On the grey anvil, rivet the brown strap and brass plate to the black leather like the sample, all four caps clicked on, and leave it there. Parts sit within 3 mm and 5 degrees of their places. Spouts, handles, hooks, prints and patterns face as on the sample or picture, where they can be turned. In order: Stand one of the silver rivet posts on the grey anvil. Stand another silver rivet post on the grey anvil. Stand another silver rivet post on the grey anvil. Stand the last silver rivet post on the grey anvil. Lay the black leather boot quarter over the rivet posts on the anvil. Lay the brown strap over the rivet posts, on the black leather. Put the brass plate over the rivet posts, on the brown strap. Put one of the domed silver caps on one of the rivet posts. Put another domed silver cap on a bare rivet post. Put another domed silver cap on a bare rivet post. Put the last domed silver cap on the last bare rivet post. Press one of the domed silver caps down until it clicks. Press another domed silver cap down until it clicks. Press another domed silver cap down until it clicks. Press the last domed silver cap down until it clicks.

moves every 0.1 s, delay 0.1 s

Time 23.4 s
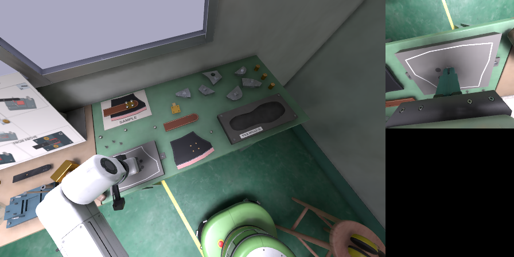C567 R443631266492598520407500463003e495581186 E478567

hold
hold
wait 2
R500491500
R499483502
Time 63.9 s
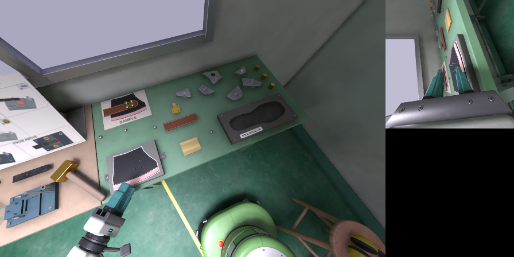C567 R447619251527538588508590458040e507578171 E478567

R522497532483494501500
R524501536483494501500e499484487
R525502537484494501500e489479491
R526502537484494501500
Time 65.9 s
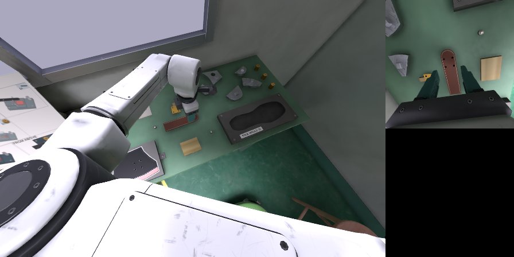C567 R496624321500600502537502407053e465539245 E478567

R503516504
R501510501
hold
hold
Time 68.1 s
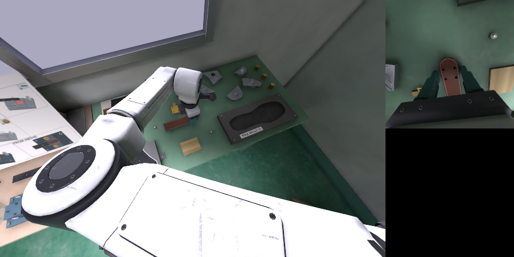C567 R498636321500600500537500407053e468546251 E478567

hold
hold
R500500500500500500497
hold
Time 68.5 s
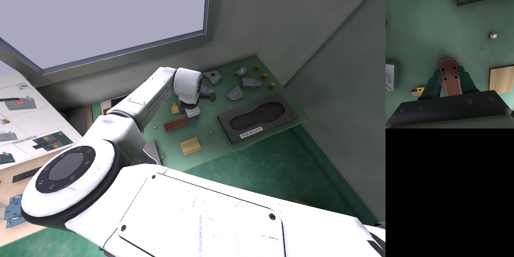C567 R498636321500600500537500407043e468546250 E478567

hold
hold
R500491500
R499480499
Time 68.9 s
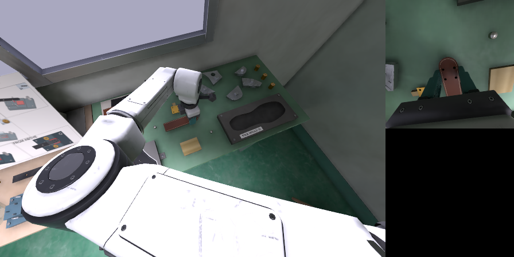C567 R498636321500600500537500407042e468546250 E478567

R494467494
R488462486e491474481
R475472474e491486463
R465488464e494501450
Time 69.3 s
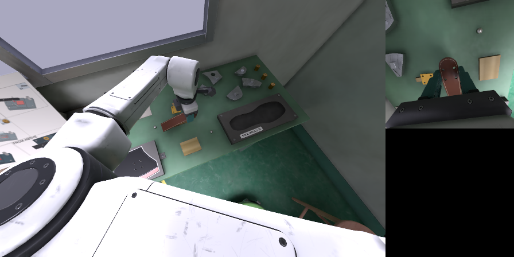C567 R492622316500600500537500407042e464538242 E478567

R460498458
R460500457
R460500457e503502449
R460500457e507508450
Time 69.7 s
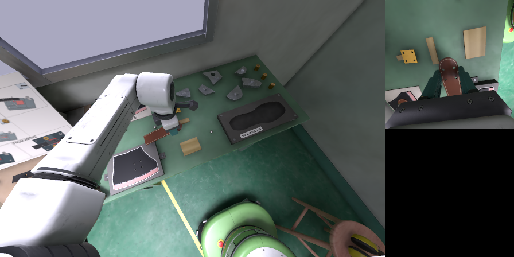C567 R477621300500600500537500407042e464539225 E478567

R460500458e508503455
R460500458
R459500458
R460501458
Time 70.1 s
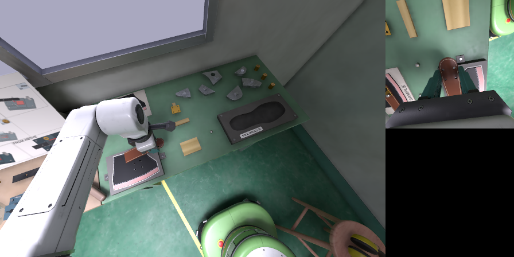C567 R461621283501600500537500407042e467540205 E478567

R464503462e509497473
R471506469e507498481
R482512481
R492515491
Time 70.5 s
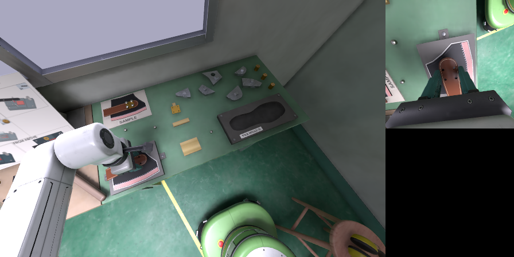C567 R447623268501600500537500407042e471540194 E478567

R498511498
R500504500500500501500
hold
R500499500
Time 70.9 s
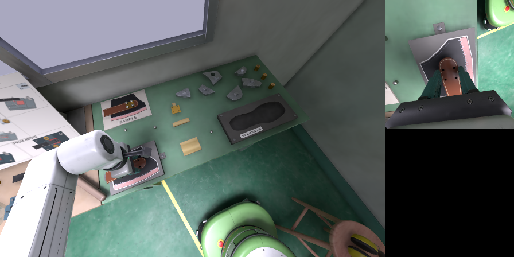C567 R446627267500600500537500407042e471542193 E478567

hold
hold
hold
R501503501
R501506501
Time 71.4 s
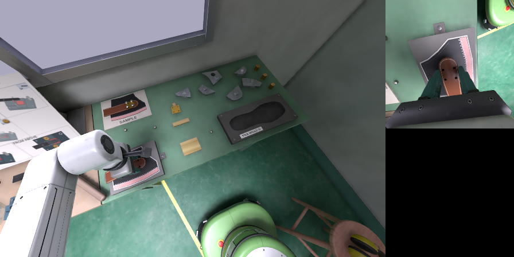C567 R446628267500600500537500407042e471542193 E478567

R500508500
R500507500
R500507500
R501506500
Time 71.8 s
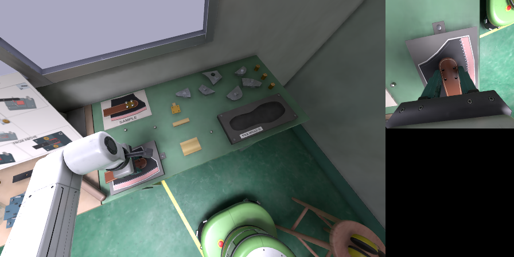C567 R446631267500600500537500407042e472544194 E478567

hold
R500501500
R500500500
hold
hold
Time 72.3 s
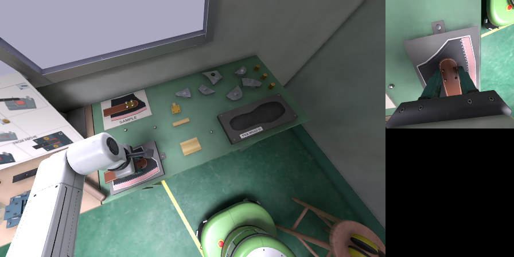C567 R446632267500600500537500407042e472545194 E478567

R500499500500500500507
hold
hold
hold
hold
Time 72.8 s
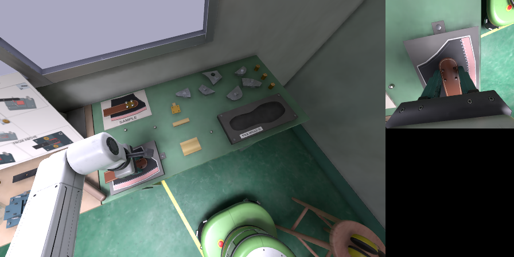C567 R446632267500600500537500407043e472545194 E478567

hold
hold
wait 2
R500491500
R501483501500501500503
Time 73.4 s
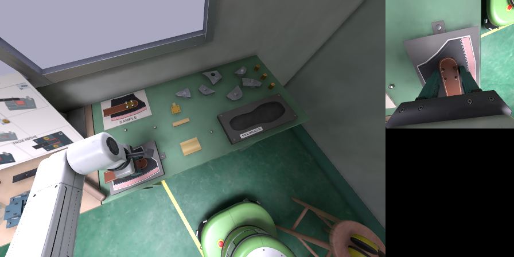C567 R446631267500600500537500407049e472545194 E478567

R504477507500504500500e496485502
R507477514500508500500e494485507
R510483521500513500500e492489515
R512492524500517500503
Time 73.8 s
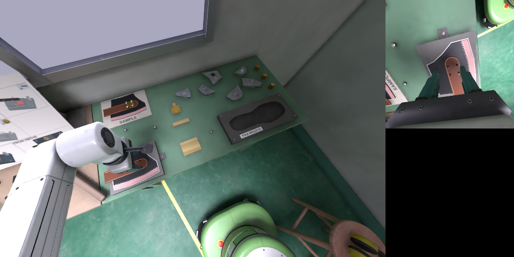C567 R448622271500600500529500404051e470540195 E478567

R512498526500519500500
R513500526500519500500
R513500527500518500500
R514500528500518500500
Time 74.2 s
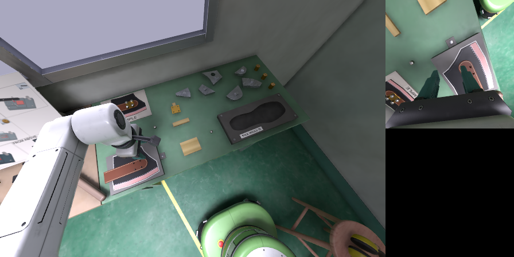C567 R454621283500600500500500400052e467539205 E478567

R513500528500518500500e494498526
R513499527500519500500
R513499527500519500500
R514500527500518500500
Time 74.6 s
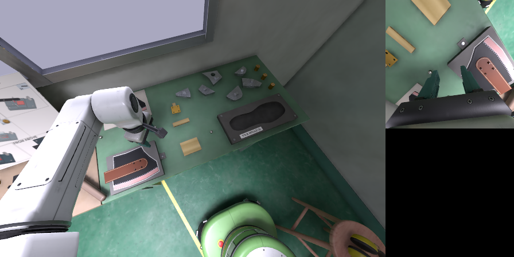C567 R458622293500600500476500403052e465539213 E478567

R514500528500518500500
R513499527500518500500
R513499527500518500500
R513500527500518500500e499497527
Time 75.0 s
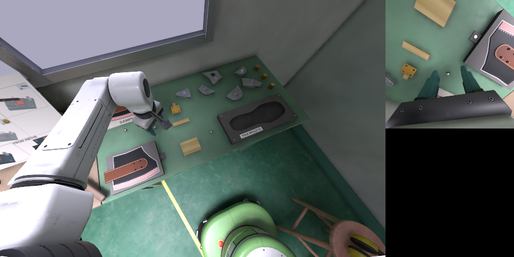C567 R464622305500600500452500412052e464540224 E478567

R513500528500519500500
R513499527500519500500
R514499527501518500500
R513500527501518500500
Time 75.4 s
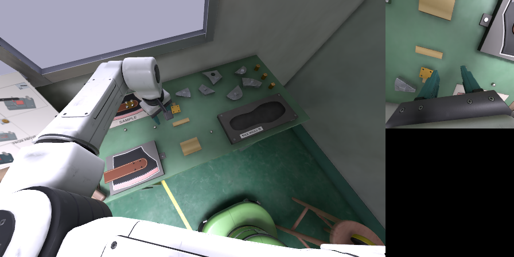C567 R469621316500600500430500429052e464539236 E478567

R513500527500518500500
R513500527500518500500
R513501526500518500500
R512502525500518500500e507501527
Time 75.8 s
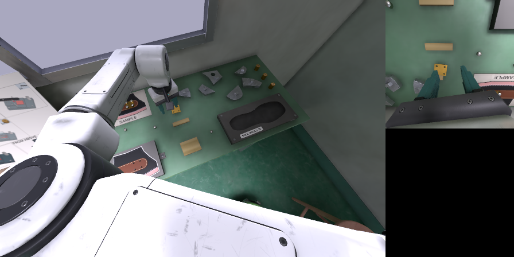C567 R475621328500600500414500449052e466540247 E478567

R510507520500514500500e506500521
R507512514500510500500e506505516
R504515508
R502515504
